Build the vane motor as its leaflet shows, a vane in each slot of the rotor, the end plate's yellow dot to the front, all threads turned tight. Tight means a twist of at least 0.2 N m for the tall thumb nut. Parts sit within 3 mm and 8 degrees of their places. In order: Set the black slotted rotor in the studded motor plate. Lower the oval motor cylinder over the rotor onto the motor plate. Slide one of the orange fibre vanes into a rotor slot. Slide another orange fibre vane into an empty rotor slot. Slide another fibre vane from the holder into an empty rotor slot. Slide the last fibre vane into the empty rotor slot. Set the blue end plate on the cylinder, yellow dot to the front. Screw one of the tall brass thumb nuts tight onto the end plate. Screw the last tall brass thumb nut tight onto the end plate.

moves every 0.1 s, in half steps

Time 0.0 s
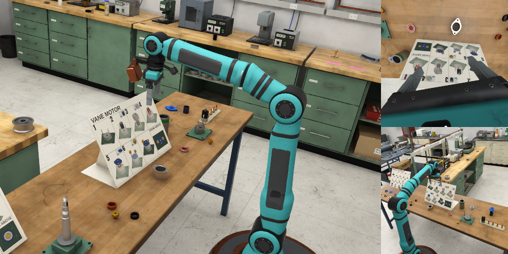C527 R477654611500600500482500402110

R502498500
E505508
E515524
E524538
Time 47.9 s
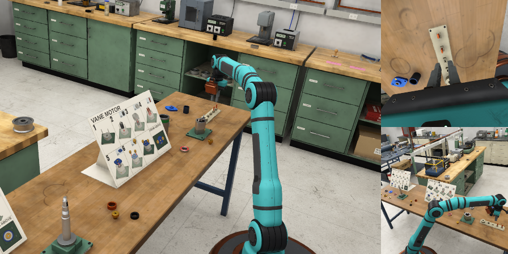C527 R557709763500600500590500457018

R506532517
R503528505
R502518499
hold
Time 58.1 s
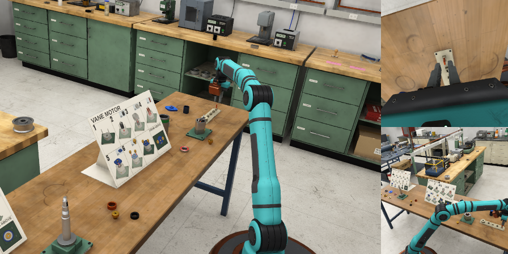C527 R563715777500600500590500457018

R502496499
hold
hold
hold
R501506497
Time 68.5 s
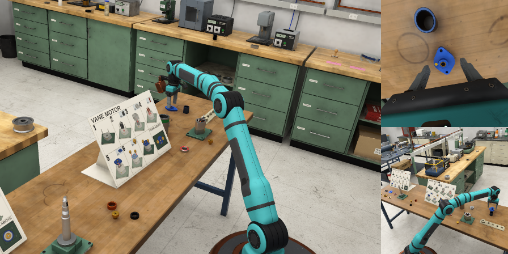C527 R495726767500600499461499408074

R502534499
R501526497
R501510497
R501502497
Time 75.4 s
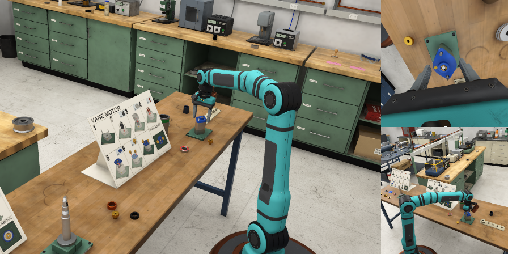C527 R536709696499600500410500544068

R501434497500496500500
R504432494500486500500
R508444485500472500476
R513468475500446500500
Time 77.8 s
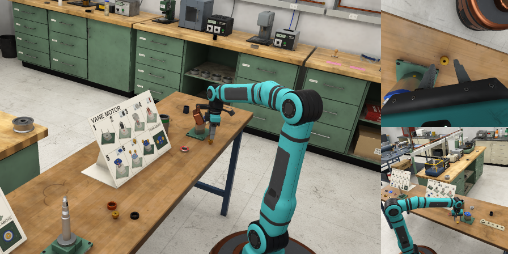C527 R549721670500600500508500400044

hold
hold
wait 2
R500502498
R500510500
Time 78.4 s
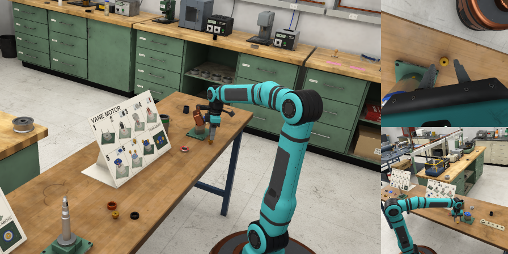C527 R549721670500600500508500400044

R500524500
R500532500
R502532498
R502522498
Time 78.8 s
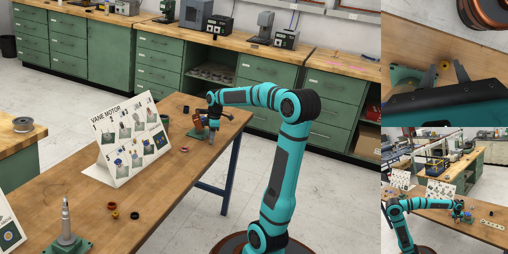C527 R549728671500600500508500400044

R502510498
hold
hold
R500496498502500500460
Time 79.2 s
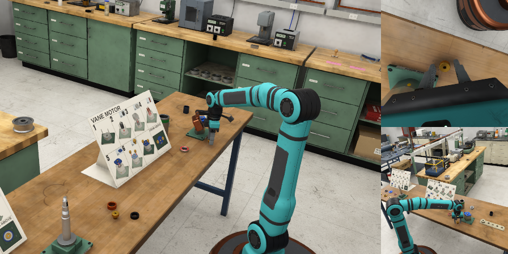C527 R549728671500600500508500400042

R500496498502500500460
R500498498500500500468
R502498498
hold
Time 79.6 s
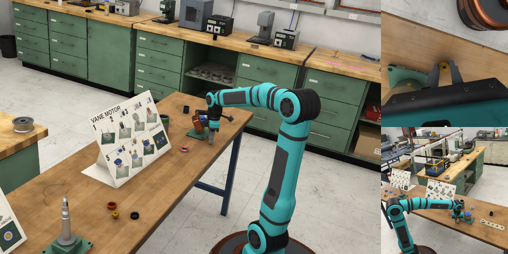C527 R549728671500600500508500400025

hold
hold
R500488498
R500476498
R502448498
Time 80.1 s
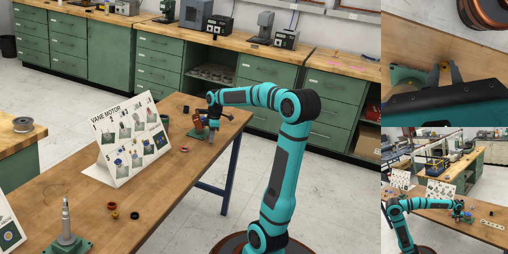C527 R549726671500600500508500400025

R502422498
R502408500500496500500
R500410504500488500500
R494430520500466500500
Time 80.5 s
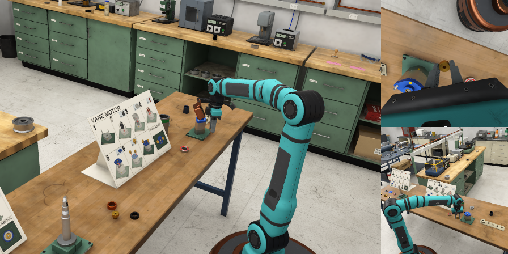C527 R549711671500600500513500401025

R490450535500442500500
R485466552500418500500
R482470564500402500500
R479470567500394500500
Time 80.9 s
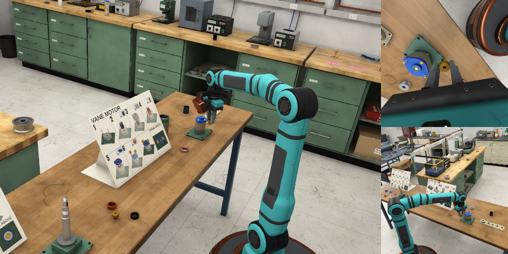C527 R546704681500600500561500421025

R479468570500390500500
R479468570501388501500
R480470570503390500500
R480472566502394499500
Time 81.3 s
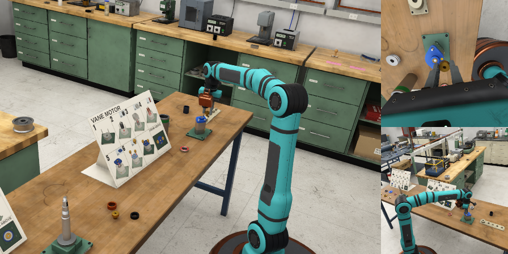C527 R542699695500600500598500479025

R483474562502402499500
R486488546500422500500
R493502532500448500500
R496516514500474500500
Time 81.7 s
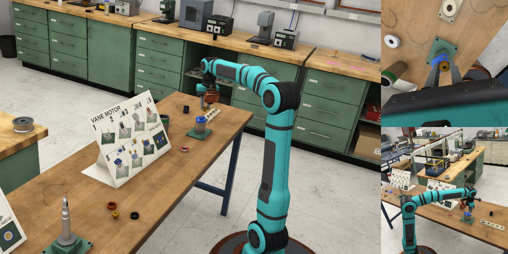C527 R539698703500600500597500524025

R499522504502490500500
R501518498
hold
R502500499500500500500
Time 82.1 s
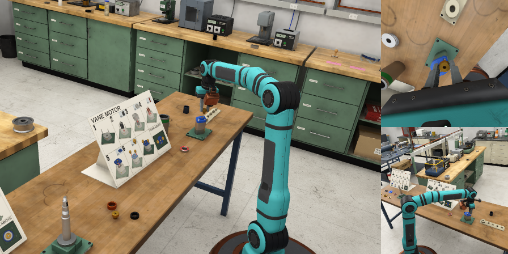C527 R539701703500600500596500527025

hold
hold
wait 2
R501500498
R501502498
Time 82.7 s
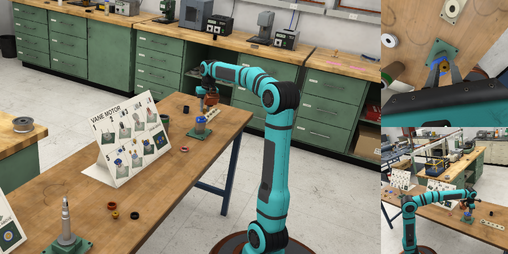C527 R539702703500600500596500527025

R501506498
R501510496
R503512497
R502512499
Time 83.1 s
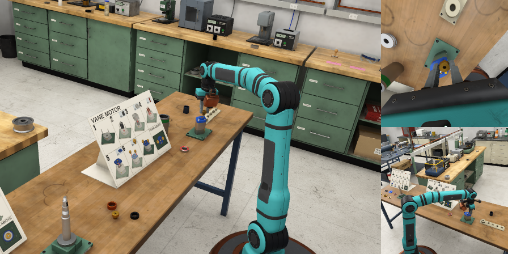C527 R539704703500600500596500527025

R501508498
R501506498
hold
hold
R501500498500530500500
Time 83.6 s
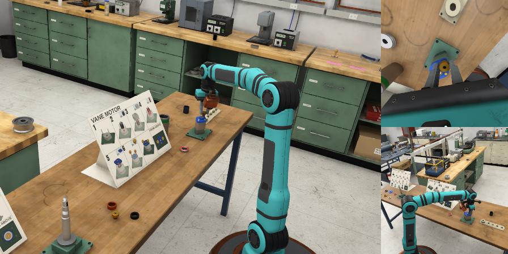C527 R539705703500600500596500527025

R501500498500562500500
R500500498500596500500
R502500498500614500500
R502500498500626500500
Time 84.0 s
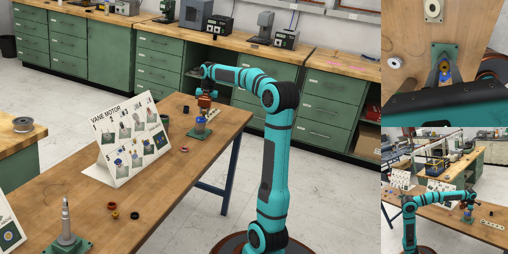C527 R539705703500600500597500476025

R501500498500628500500
R501500497500630500500
R502500499500630500500
R501500499500630500500
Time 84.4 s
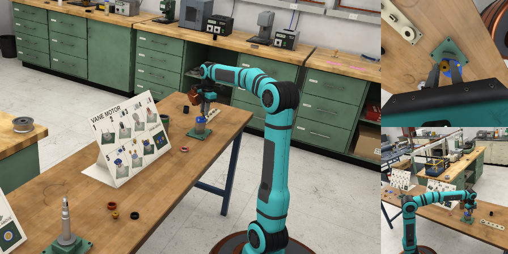C527 R539705703500600500550500413025

R501500498500630500500
R501500498500630500500
R502500498500630500500
R502500498500628500500
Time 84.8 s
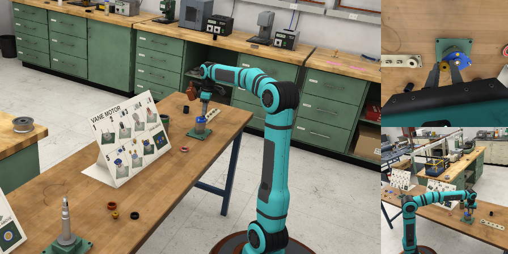C527 R539705703500600500471500404025

R501500498500628500500
R501500497500630500500
R500500497500630500500
R502500497500630500500
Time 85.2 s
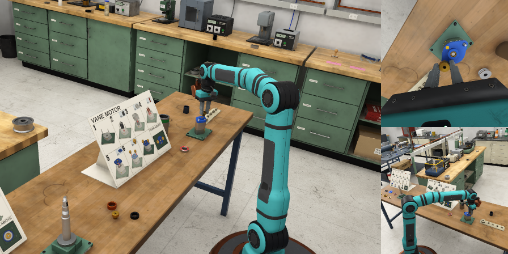C527 R539705703500600500410500456025

R502500496500630500500
R501500496500630500500
R502500498500630500500
R502500498500630500500
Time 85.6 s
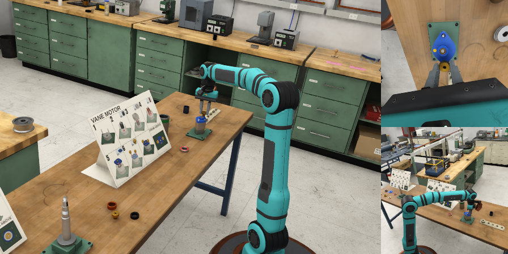C527 R539705703500600500406500535025

R501500497500630500500
R501500497500630500500
R500502497500630500500
R501502498500630500500
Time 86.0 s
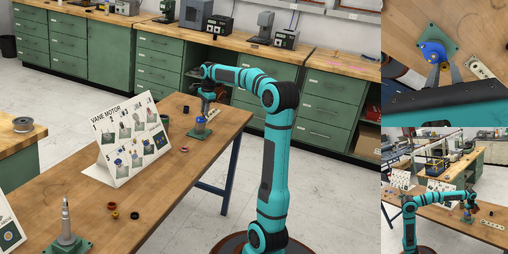C527 R539705703500600500462500592025

R501502498500628500500
R500502498500628500500
R500502498500630500500
R502502498500620500500
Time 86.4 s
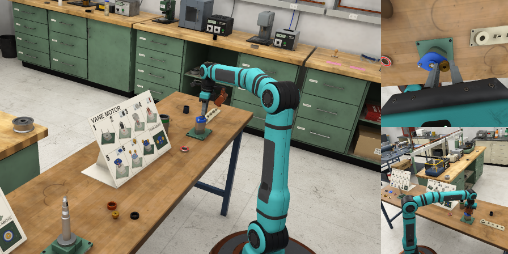C527 R539705703500600500540500591025

R501502497500606500500
R501500497500574500500
R501500499500540500500
hold
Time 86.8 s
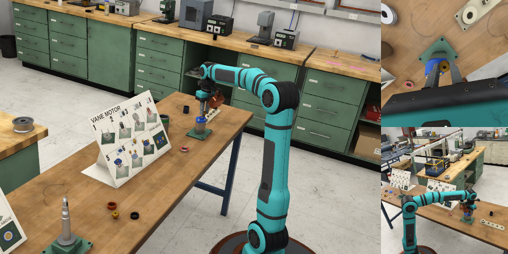C527 R539705703500600500580500560025

hold
hold
R501502498500470500510
R501502498500438500500
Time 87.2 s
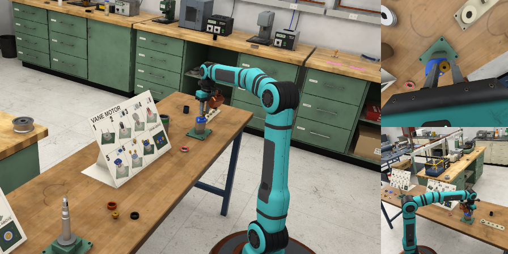C527 R539705703500600500578500563035

R501500498500404500500
R501496496501386501500
R500496497501376502500
R501496497502372499500
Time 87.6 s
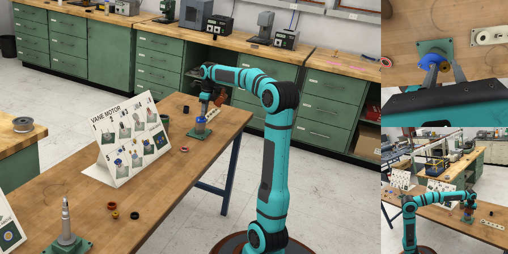C527 R539706703500600500522500597035

R502496498502372500500
R502496498500372500500
R502496498500372500500
R501498498500372500500
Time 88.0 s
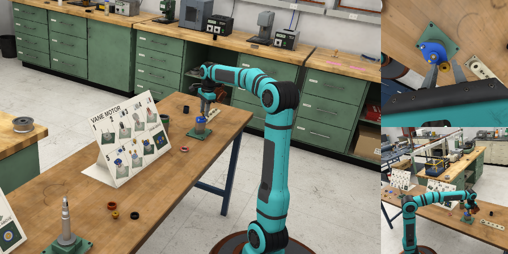C527 R539706703500600500444500583035

R501498498502372501500
R503498497501372501500
R503498498500372500500
R501498497500372500500
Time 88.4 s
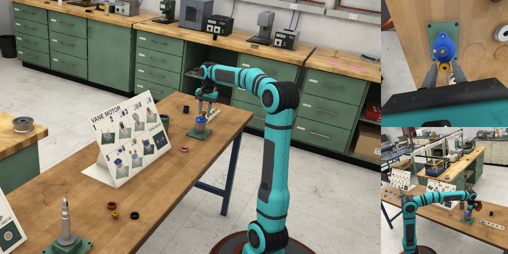C527 R539706703500600500401500516035

R500498498500372500500
R500496498502372500500
R502496499502372500500
R504498497500372500500
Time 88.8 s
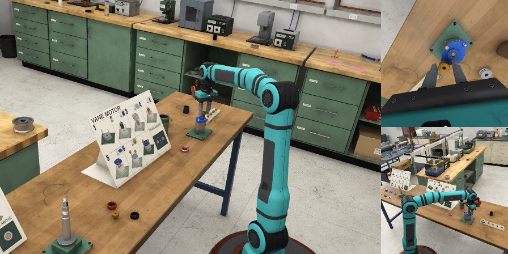C527 R539706703500600500420501440035

R502498497500370500500
R502498499500370500500
R501498497500372500500
R501498497500372500500
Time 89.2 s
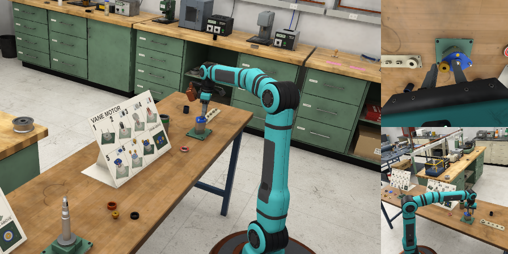C527 R539706703500600501490501401035

R502498498498372500500
R502496498500372500500
R503498499500372500500
R501498498500372500500
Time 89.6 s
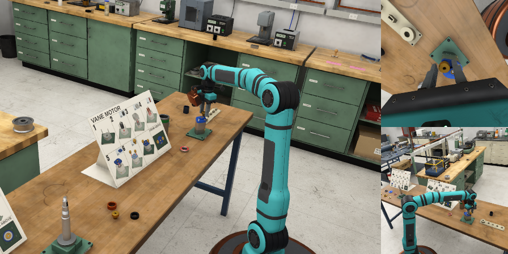C527 R539706703500600501565501424035

R501498498500372500500
R502498499500372500500
R501496497500382500500
R501496498500396500465
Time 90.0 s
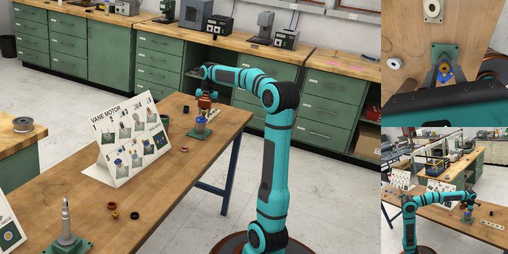C527 R539706703499600500600501494035

R500498498500446500500
R502498498500510500500
R500498498500568498500
R500498498500604500500
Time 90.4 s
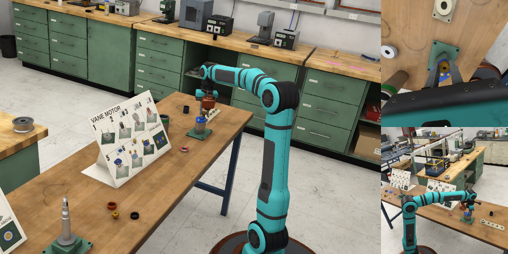C527 R539706703500600500600500502025

R502498498500622500500
R502498498500628500500
R501498497500628500500
R502498499500628500500
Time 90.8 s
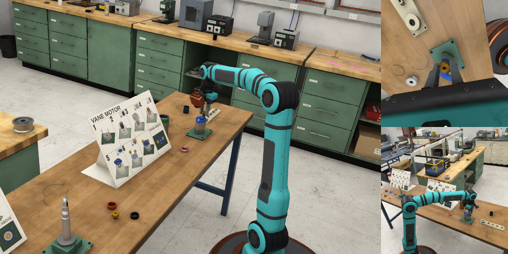C527 R539706703500600500572500431025

R501498499500630500500
R501498498500630500500
R501498498500628500500
R502498498500628500500
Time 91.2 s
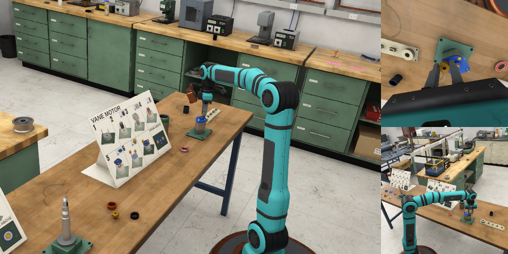C527 R539706703500600500498500400025

R502498498500628500500
R502498498500628500500
R501498497500628500500
R500496497500628500500
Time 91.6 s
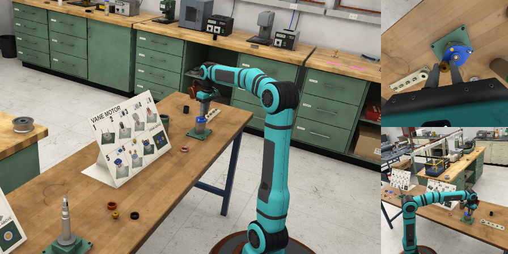C527 R539706703500600500426500433025

R503496497500628500500
R502496497500628500500
R501496496500628500500
R500496498500630500500
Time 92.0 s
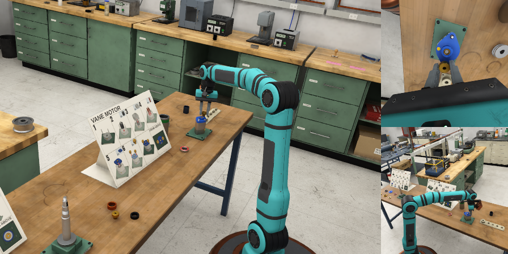C527 R539706703500600500400500497025

R502496498500630500500
R501496498500628500500
R501496497500628500500
R500496497500628500500
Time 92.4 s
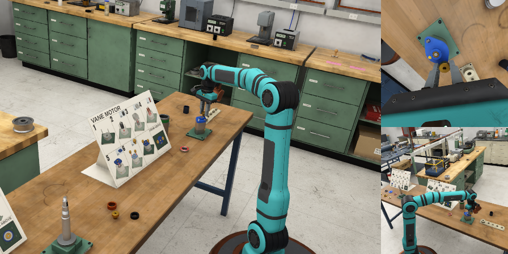C527 R539706703500600500437500578025

R500496497500628500500
R501496498500628500500
R501496498500628500500
R500496498500628500500
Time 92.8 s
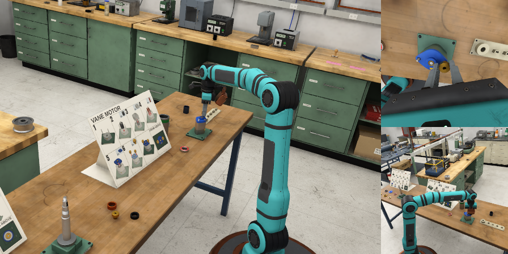C527 R539706703500600500514500599025

R502496498500624500500
R501496497500610500500
R501496497500588500500
R500496497500552500500
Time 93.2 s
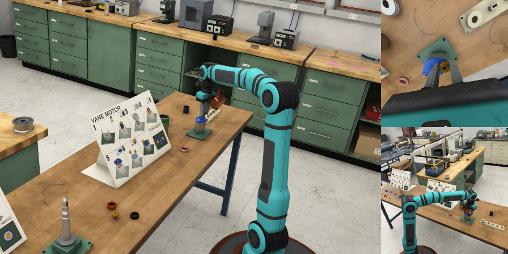C527 R539706703500600500575500567025

hold
R501496498
hold
hold
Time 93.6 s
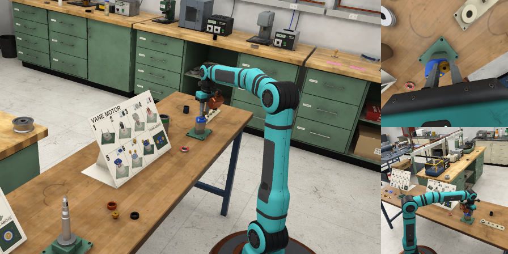C527 R539706703500600500581500559025

R501496498500470500510
R501496498500438500500
R501496498500404500500
R501498499500386500500
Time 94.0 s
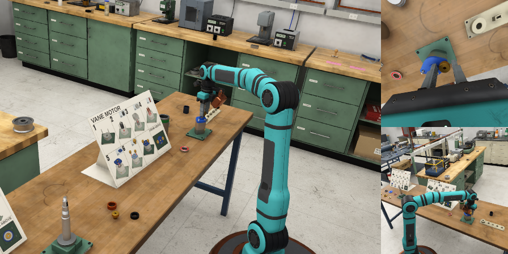C527 R539706703500600500550500587035

R500498497500376500500
R501498497502372499500
R501496498502372501500
R502496498502372500500
